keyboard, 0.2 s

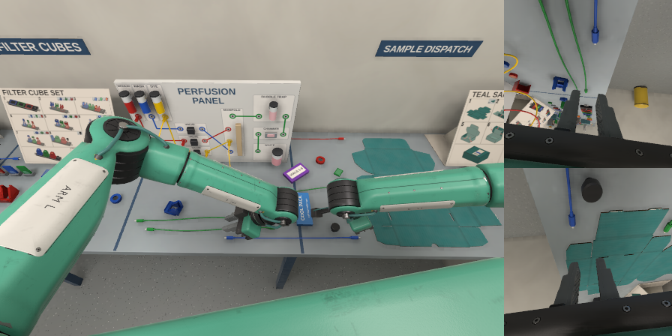R 328 643 319, 54 83 14, -18 -5 98, 22. L -71 642 305, -70 70 11, -17 -1 -99, 22. Base. Camera 759, 0 78 63, 100 0 0

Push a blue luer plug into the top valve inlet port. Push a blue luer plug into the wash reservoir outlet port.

R> d3 f5 s1 e2 L> d3 f5 q1
